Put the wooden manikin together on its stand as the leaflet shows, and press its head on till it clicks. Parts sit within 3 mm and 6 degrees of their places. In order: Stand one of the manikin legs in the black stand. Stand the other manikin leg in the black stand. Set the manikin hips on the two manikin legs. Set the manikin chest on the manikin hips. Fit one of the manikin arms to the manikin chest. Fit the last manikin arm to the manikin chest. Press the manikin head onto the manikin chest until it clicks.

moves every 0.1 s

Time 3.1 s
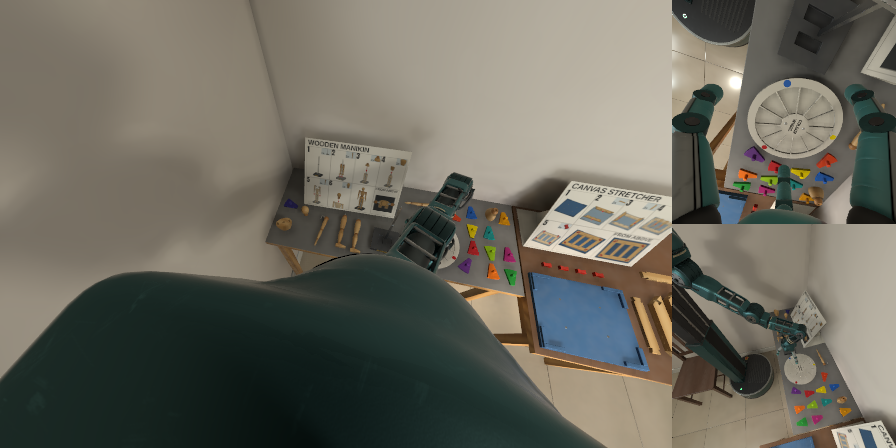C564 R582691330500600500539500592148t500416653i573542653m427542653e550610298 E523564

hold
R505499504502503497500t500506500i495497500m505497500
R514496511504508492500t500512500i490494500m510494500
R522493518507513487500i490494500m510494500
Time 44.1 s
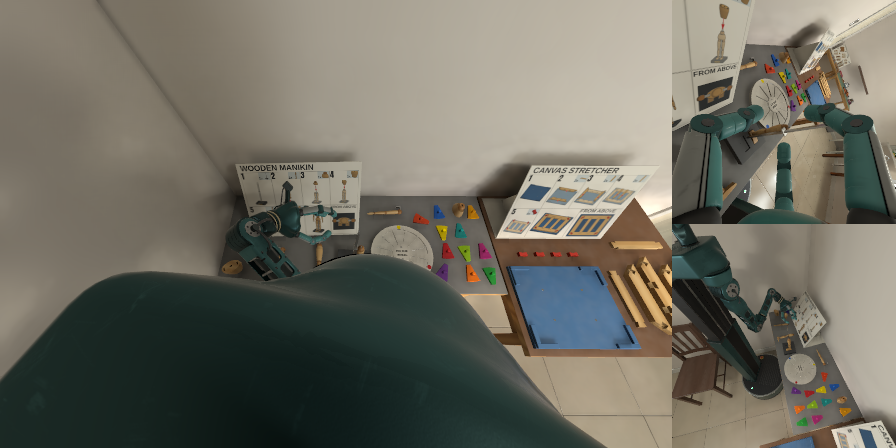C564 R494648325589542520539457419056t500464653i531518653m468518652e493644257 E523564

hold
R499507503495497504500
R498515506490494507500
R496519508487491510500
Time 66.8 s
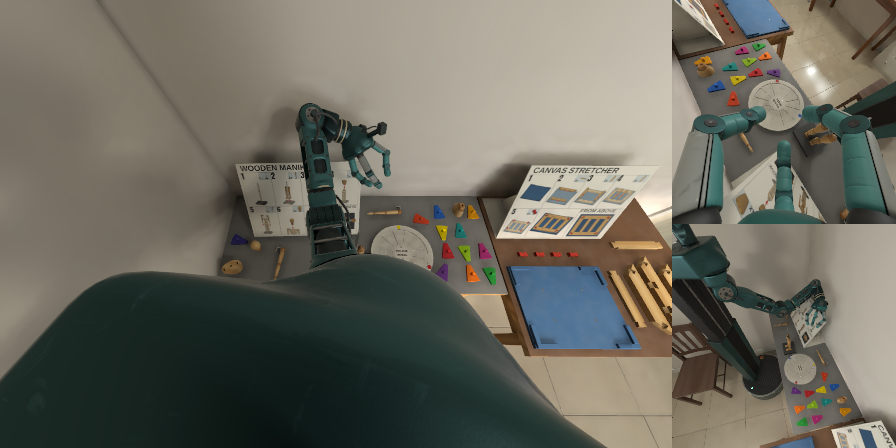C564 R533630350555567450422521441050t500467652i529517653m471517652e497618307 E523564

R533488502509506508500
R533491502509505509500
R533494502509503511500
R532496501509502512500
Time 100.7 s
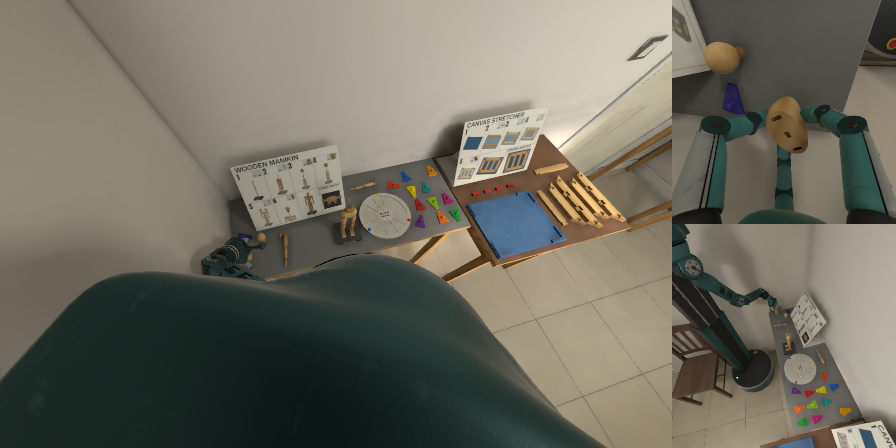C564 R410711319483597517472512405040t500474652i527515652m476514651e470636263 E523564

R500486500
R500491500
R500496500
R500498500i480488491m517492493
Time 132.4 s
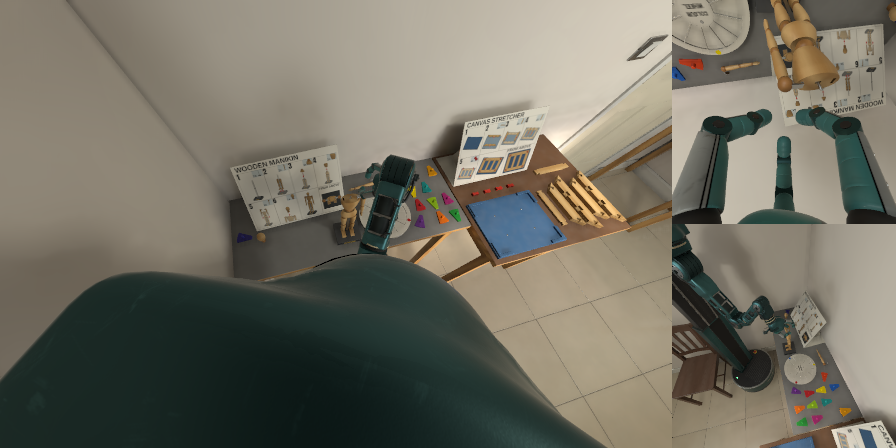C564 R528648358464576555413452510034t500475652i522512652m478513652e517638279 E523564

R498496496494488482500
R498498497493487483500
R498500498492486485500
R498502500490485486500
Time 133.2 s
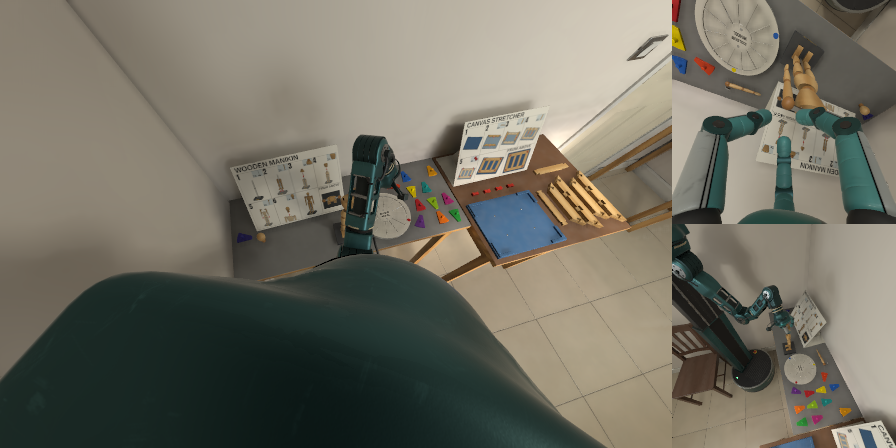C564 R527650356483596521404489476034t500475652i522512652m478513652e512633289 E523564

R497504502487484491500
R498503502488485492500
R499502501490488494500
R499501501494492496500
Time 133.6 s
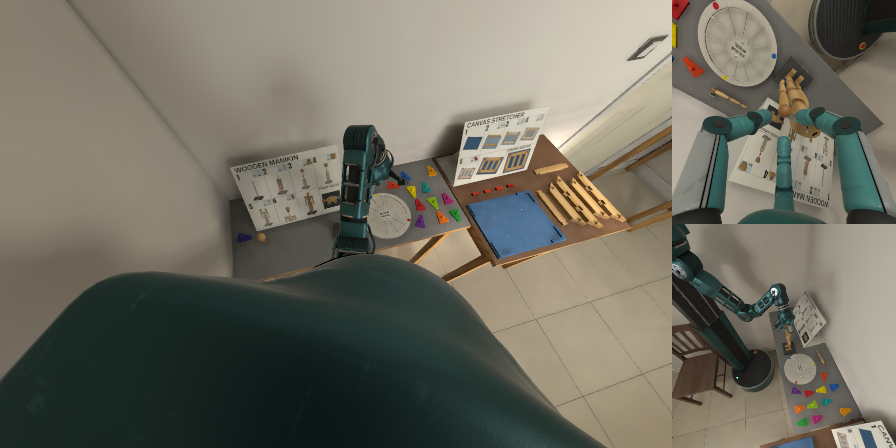C564 R526651356492600502409493458034t500475652i522512652m478513652e510630294 E523564

R499500500497496498500
hold
hold
R500500500500500500500
hold
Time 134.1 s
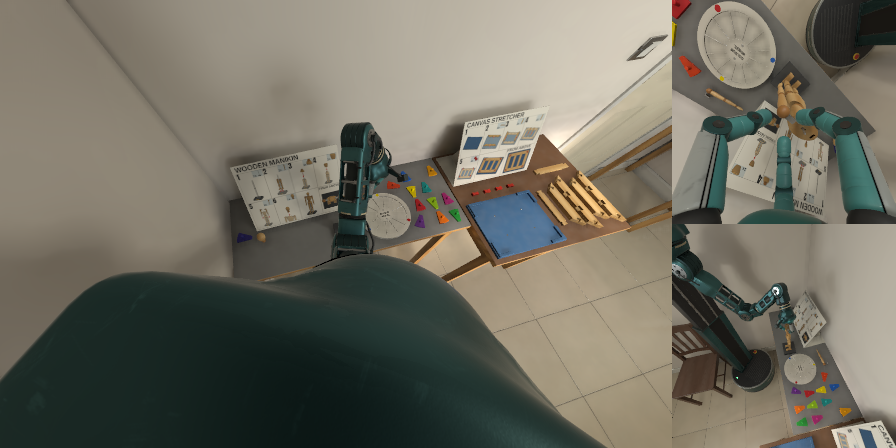C564 R526651356494600498411494455034t500475652i522512652m478513652e510630295 E523564

hold
R499512500500499498500
R498523500500498497500t500502500i499499500m502499500
R497525500500498498500i497498499m503498499
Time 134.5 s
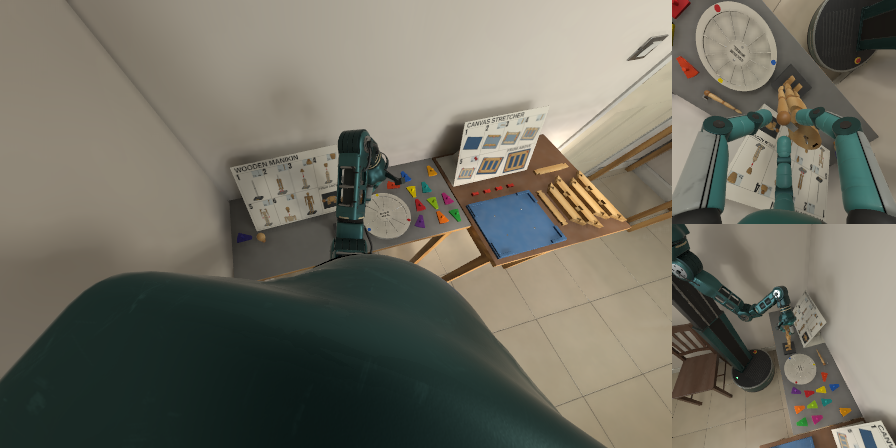C564 R525657356496600498412496453033t500475652i521512652m479512652e509631292 E523564

R498519500t500505498i493496497m507496497
R499512500t500500501i499500500m501500500
Rt500503499i497498499m504498499
Rt500505499i494497498m506497498
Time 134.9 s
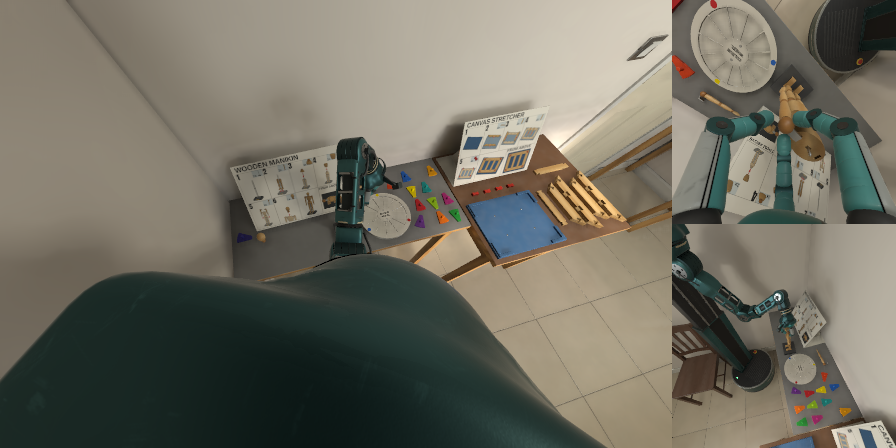C564 R525661356497600498412496453025t500478652i518510651m482510651e508633290 E523564

Rt500505498i494497498m506497498
Rt500506498i493496497m507496497
Ri494497498
Rt500504499i493496497m506496497
hold
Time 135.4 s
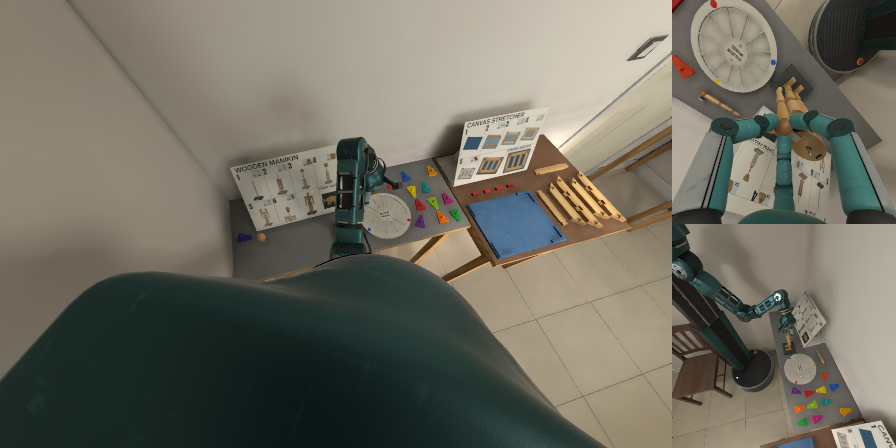C564 R525661356497600498412496453015t500485650i514508650m486508650e508633290 E523564

Rm507496497
hold
R500496500
R500493500
R501491500i493496497
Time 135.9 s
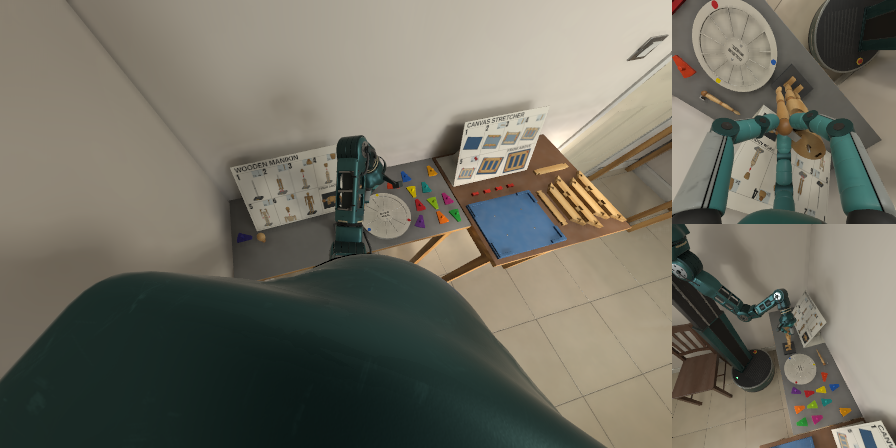C564 R525660356497600498412496453015t500485650i514508650m486508650e508632290 E523564

R501490499
R500487499
R500485500
R500485501
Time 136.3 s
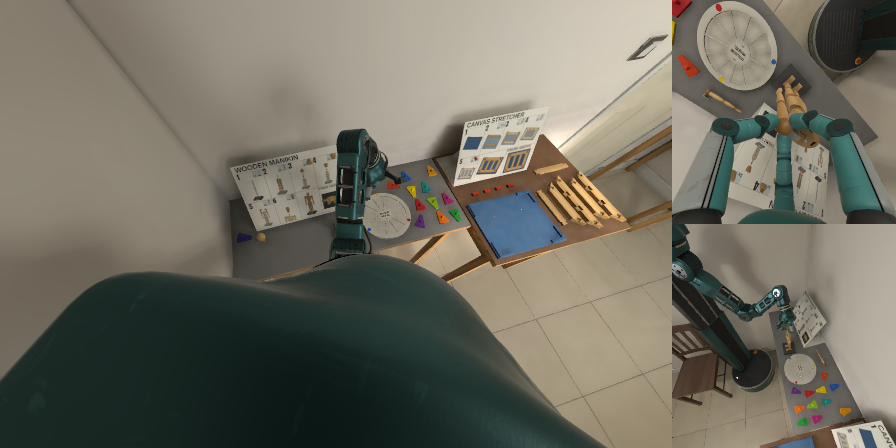C564 R525654356497600499412496453015t500485650i514508650m487508650e508631292 E523564

R500486500
R500491500
hold
hold
hold
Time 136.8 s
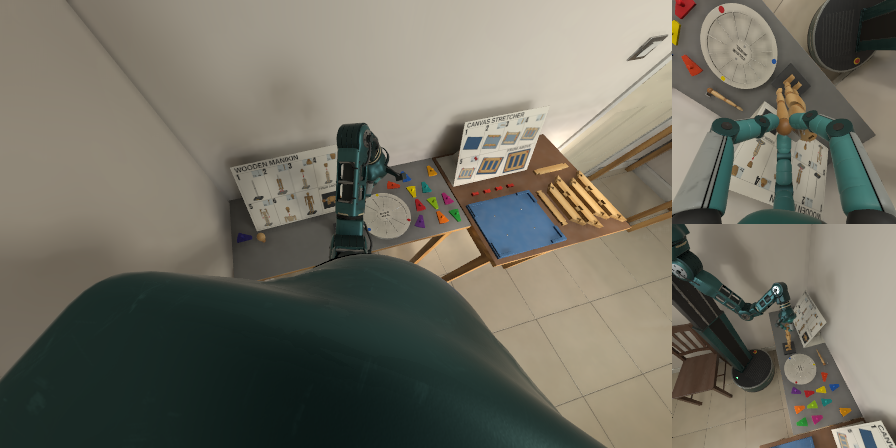C564 R525651356497600498412496453015t500485650i514508650m487508650e509630294 E523564

R491499505503501502500
R482498510506503504500
R475497513509504506500
R472497514510504507500
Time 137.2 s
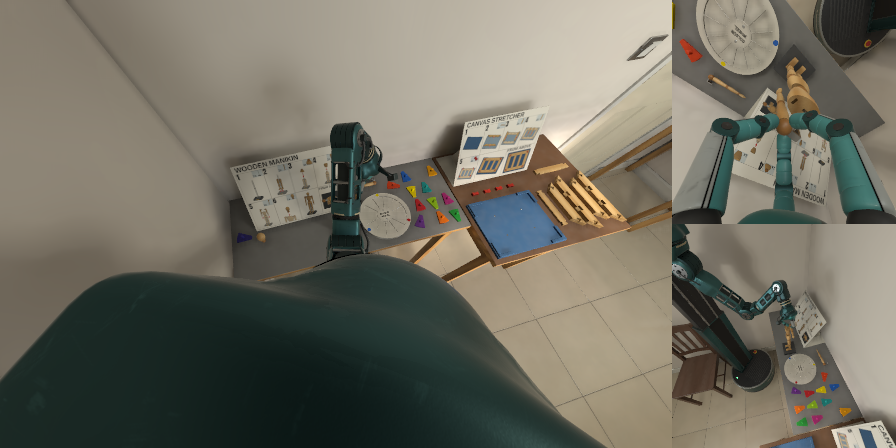C564 R517650361490599508410495456015t500485650i514508650m487508650e507630294 E523564

R470496514510505508500
R470495513509505508500
R470494513509505509500
R470494512509505509500
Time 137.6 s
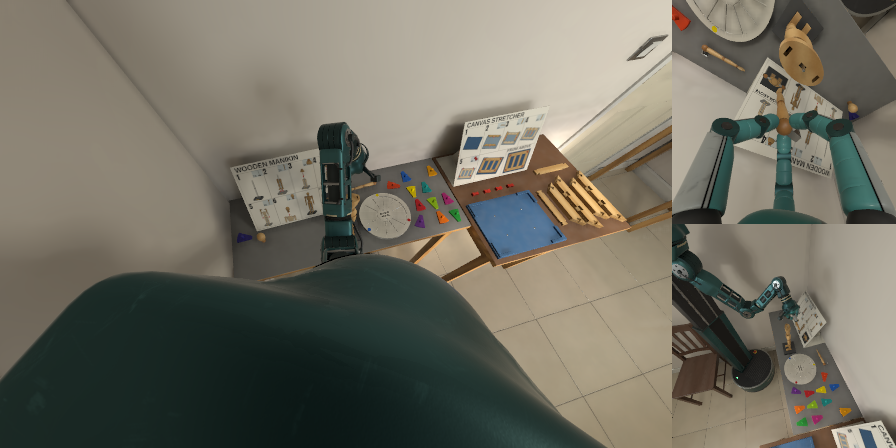C564 R504648367480595522408490462015t500485650i514508650m487508650e503630294 E523564

R470493511508505509500
R469493510508505509500
R470492510508505510500
R470491509508504510500
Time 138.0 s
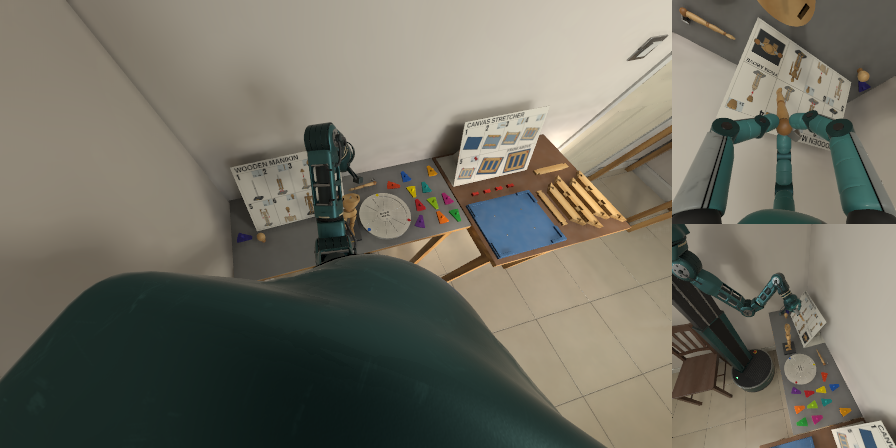C564 R492645371470589535407481467015t500485650i514508650m487508650e500630293 E523564

R470490508507504511500m506497498
R470490507507505511500
R470490506506505511500
R470489506506505511500m506497497
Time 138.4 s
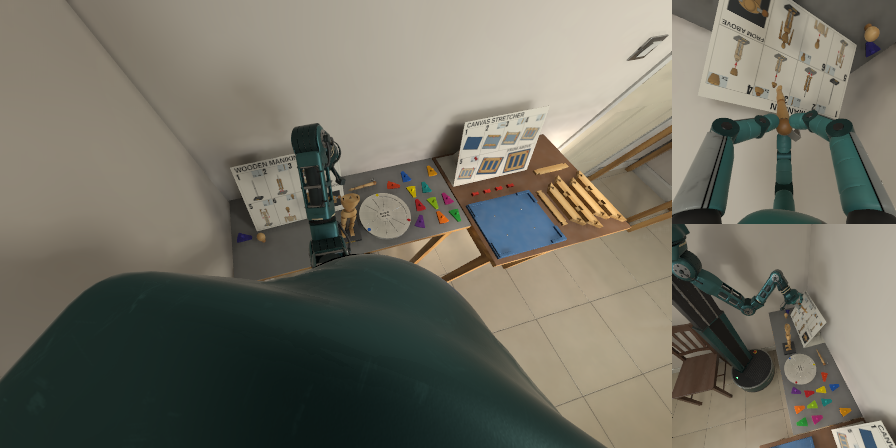C564 R479641374460580545409470471015t500485650i514508650m486508651e497630293 E523564

R469488505506505512500
R470488504506505512500
R470488502505505512500m506497497
R471487502504505512500
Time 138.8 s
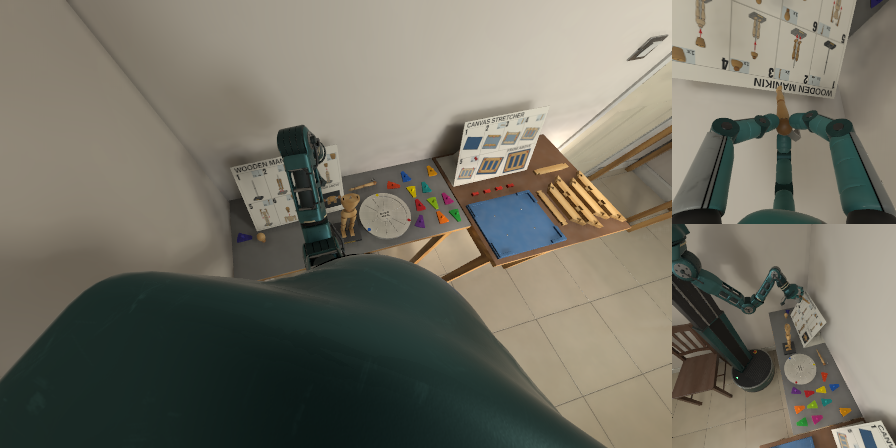C564 R466635376451568554413457475015t500485650i514508650m486508650e493630292 E523564

R471487501504505513500
R471487500504504513500m506497497
R472487499504505513500
R472486498503505514500
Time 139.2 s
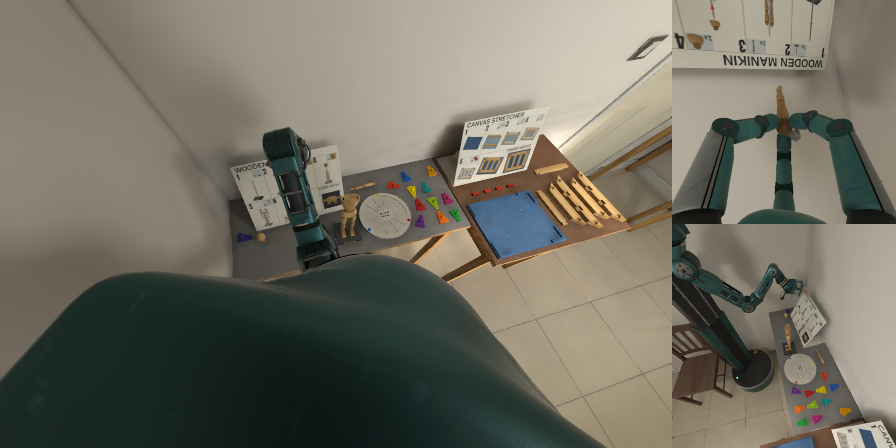C564 R453629377444555562421443478015t500485650i514508650m486508650e490631291 E523564

R472486497502505514500
R473486496502505514500
R473485495502505514500m506497497
R474486494501504514500m506497497
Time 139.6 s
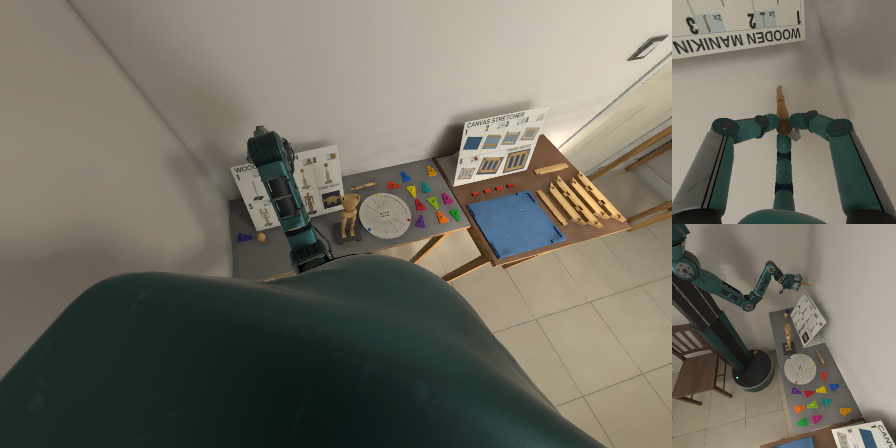C564 R442623375439541567432429482015t500485650i514508650m486508650e486631289 E523564

R474486493500504515500m506497497
R474486492499505515500m506497497
R475486491499505515500m506497497
R476486491499505515500
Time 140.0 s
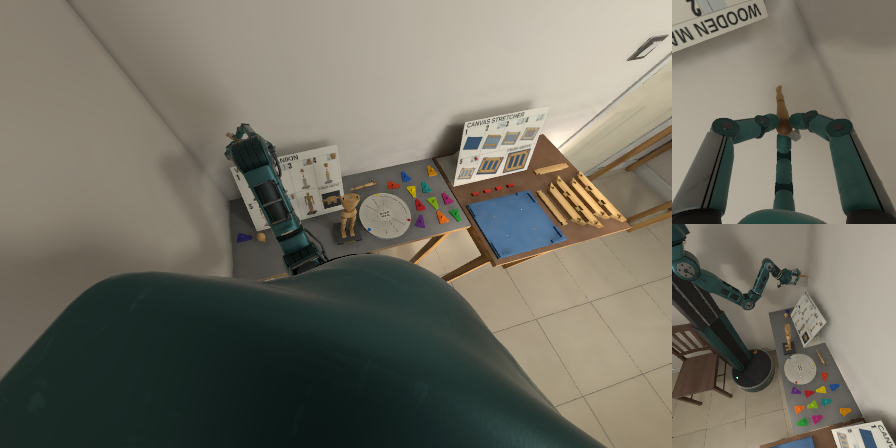C564 R431617372436529572448416487015t500485650i514508650m486508650e483631287 E523564

R477487490498504516500
R477487489497504516500m507497496
R478488487496505516500
R479488487495505516500
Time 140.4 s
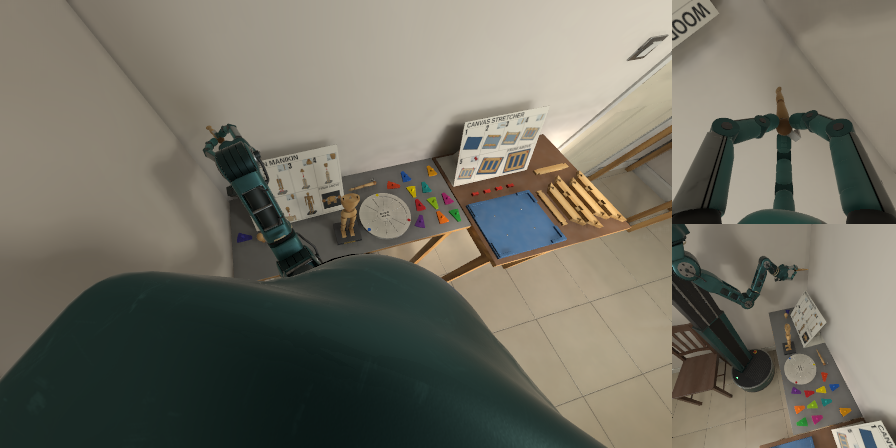C564 R422611367436518575468405495015t500485650i514508650m487508650e479631285 E523564

R480490486494505516500m506497497
R482491485494505516500
R484492484493506516500
R486493484492506516500
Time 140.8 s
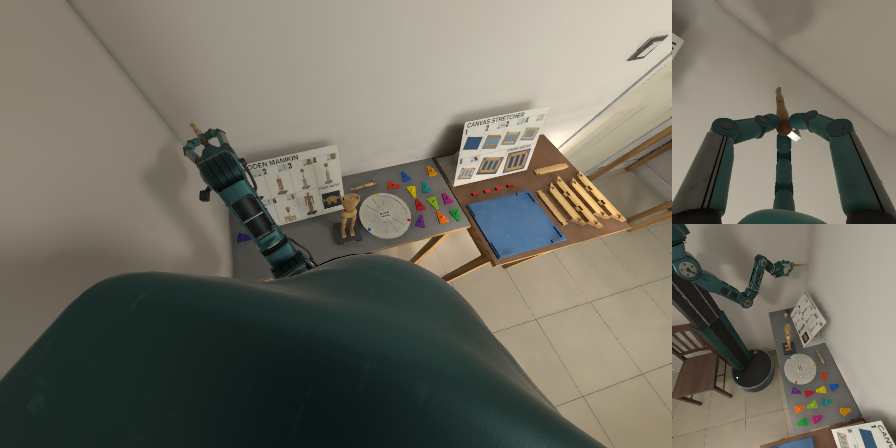C564 R414607361440510579490401506015t500485650i514508650m487508650e477632282 E523564

R488496484491506516500
R491499484490507516500
R495501484489508516500
R498503484488508516500
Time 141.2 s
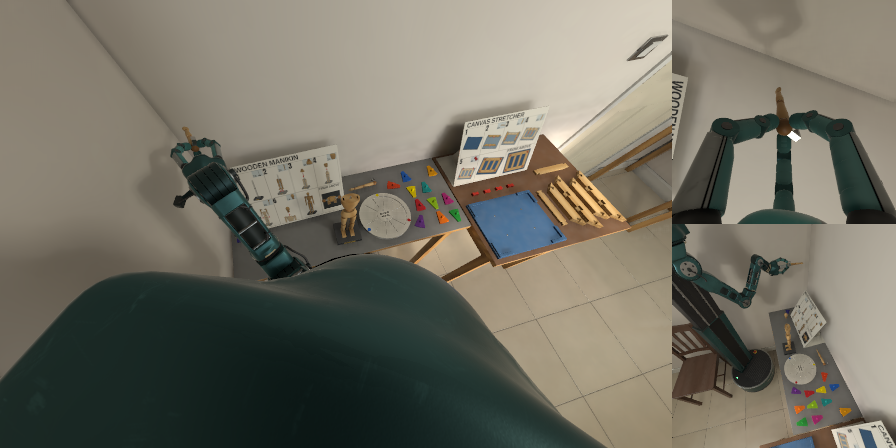C564 R411607355446510584515403520015t500485650i514508650m487508650e475633278 E523564

R500505485488508515500
R502507485487508514500
R504509485487508513500
R505510485487508513500
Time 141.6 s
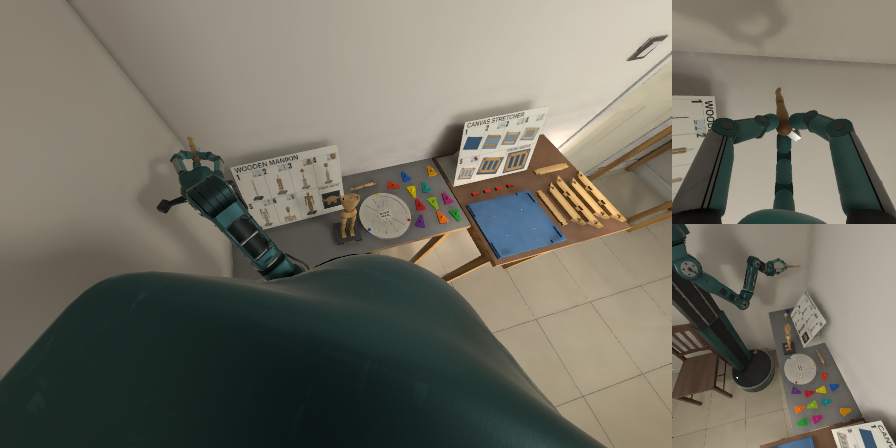C564 R413610348454516588536414534015t500485650i514508650m487508650e476635274 E523564

R506512485486509512500
R507512485486509511500
R508513484486508511500
R507513484486508511500
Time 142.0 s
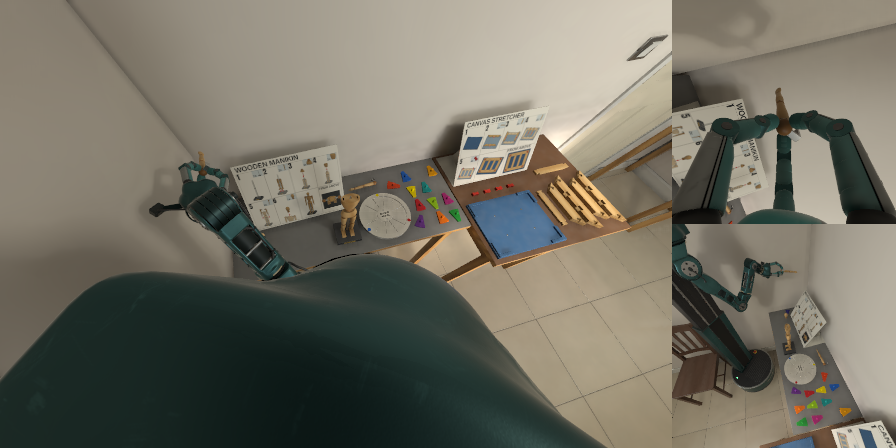C564 R416616342462527588555429545015t500485650i514508650m487508650e479637270 E523564

R508513483486508510500
R507513483486508509500
R507513482486508509500
R506513481486508509500
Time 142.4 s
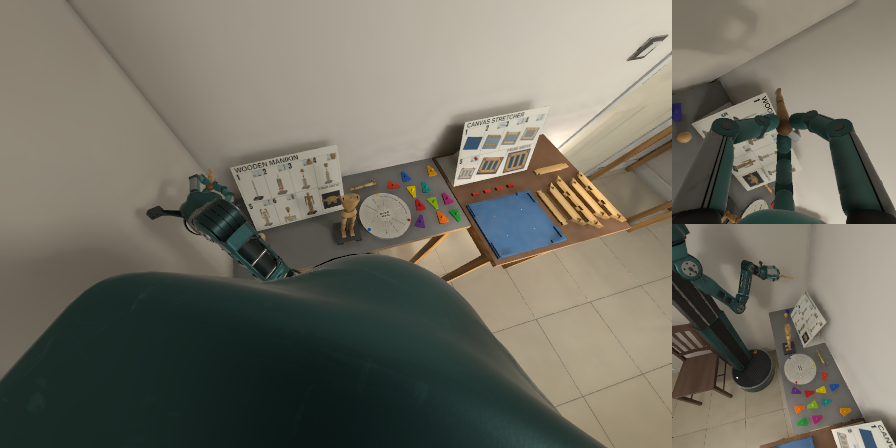C564 R419622334468540586569448550015t500485650i514508650m487508650e482639266 E523564

R507514481486507509500
R507514481485507508500
R507513480485507508500
R506512479485507507500i493496496
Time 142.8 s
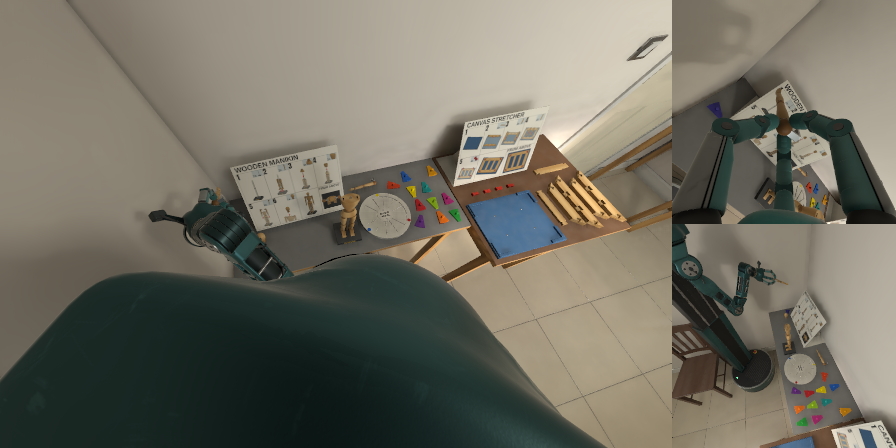C564 R422628326471554579579467552015t500485650i514508650m487508650e485641262 E523564

R505512478485507507500
R505512478486507506500
R505512477486506506500
R506511477485506506500
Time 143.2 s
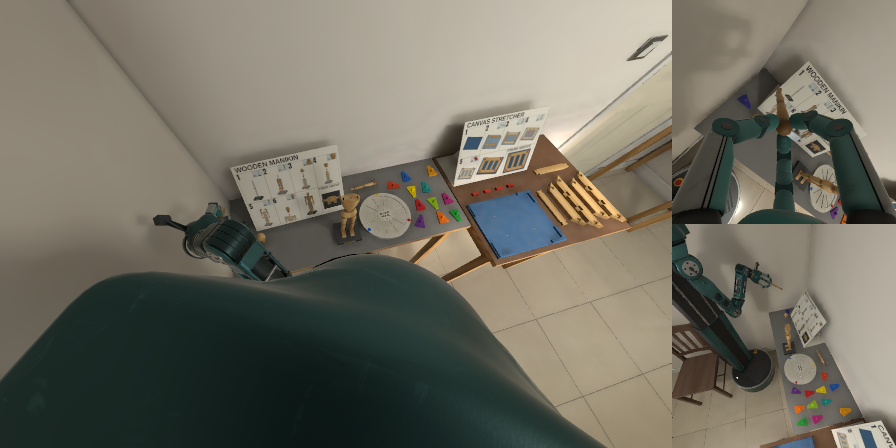C564 R424633316472567569586485549015t500485650i514508650m487508650e488643259 E523564

R506511477485506506500
R505510476485506505500
R505510475485506505500
R504508477486506505500
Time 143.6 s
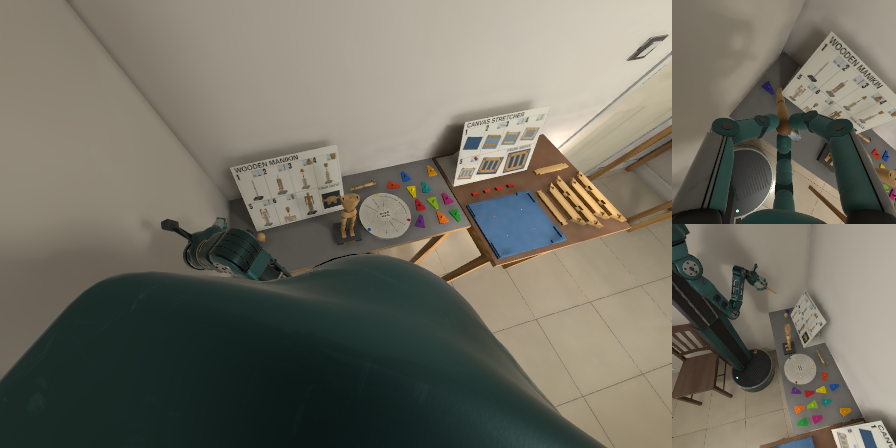C564 R426638306472578556591502542015t500485650i514508650m487508650e491644256 E523564

R503505485491504503500
hold
R500500500499500500500
hold
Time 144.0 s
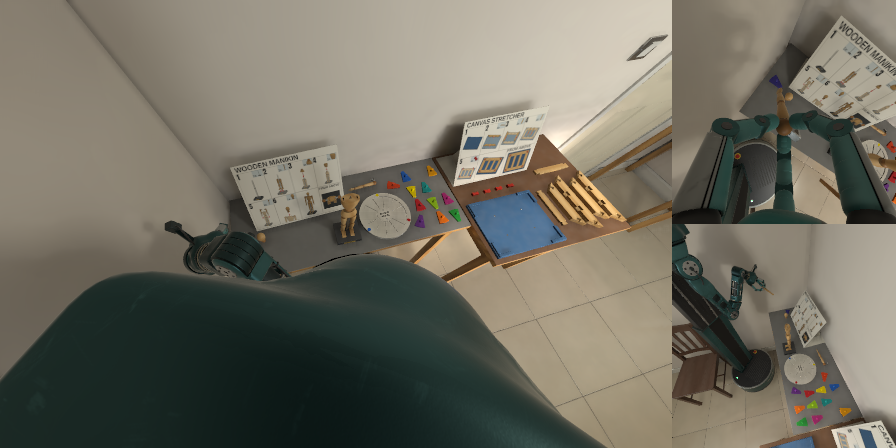C564 R426639303472581552592506540015t500485650i514508650m487508650e492644255 E523564

hold
R500500500 B500500499
B500500492
B500500478
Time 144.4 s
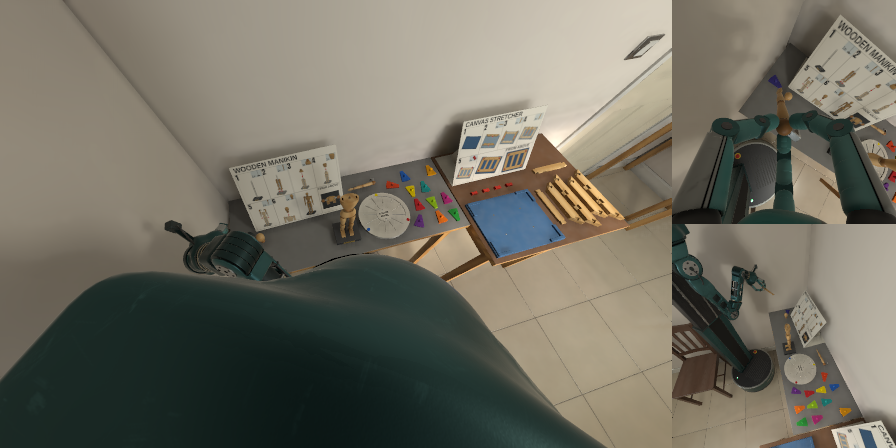C564 R426639303472581552592506540015t500485650i514508650m487508650e492644255 E523564

R501500500 B500500460
B500500446
B500500435
R501500501 B500500429
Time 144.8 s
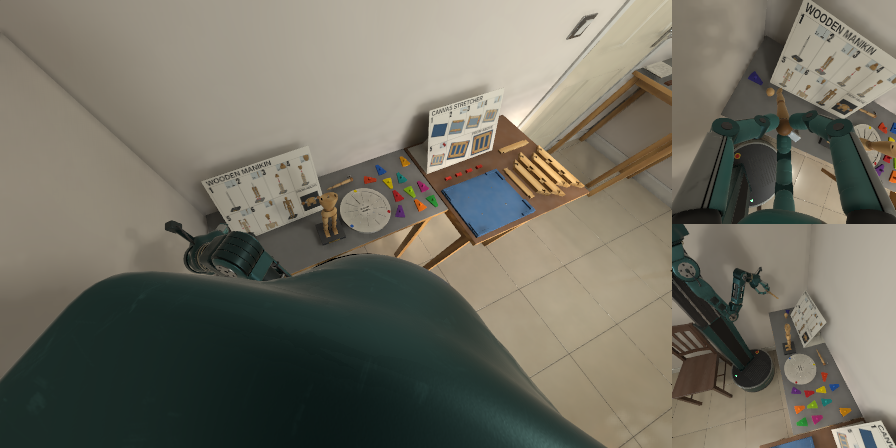C564 R426639303472581552592506540015t500485650i514508650m487508650e491644255 E523564

B500500426
B500500427
B500500432
B500500442
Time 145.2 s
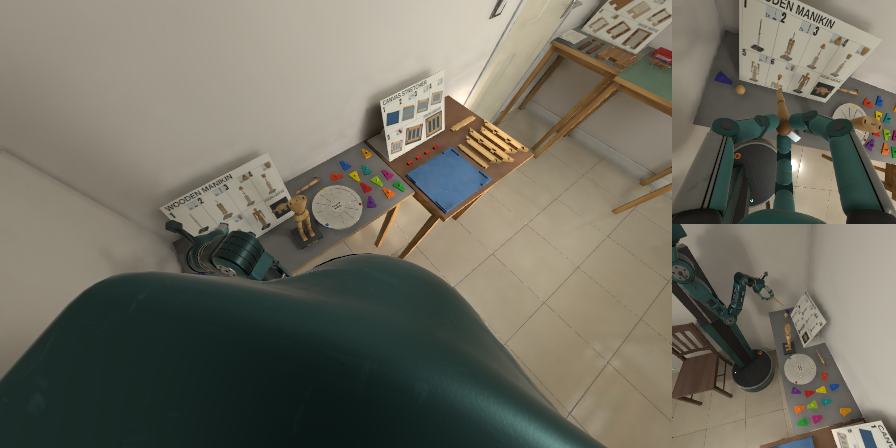C564 R427639303472581552592506540015t500485650i514508650m487508650e492644255 E523564

B500500454
B500500470
B500500486
R499500499 B504500498
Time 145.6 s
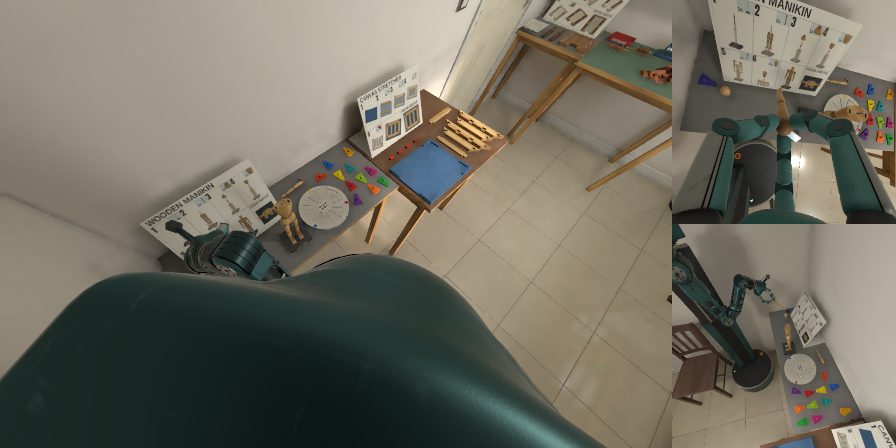C564 R426639303472581552592506540015t500485650i514508650m487508650e492644255 E523564

B511500501
B521500501
B530500501
R502500504 B539500501
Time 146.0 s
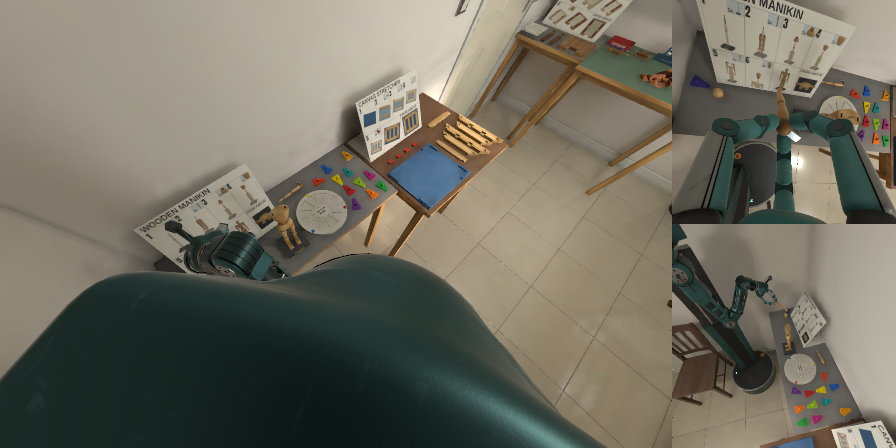C564 R427639304472581552592506540015t500485650i514508650m487508650e492644254 E523564

B547500500
B554500500
B560500500
B565500500
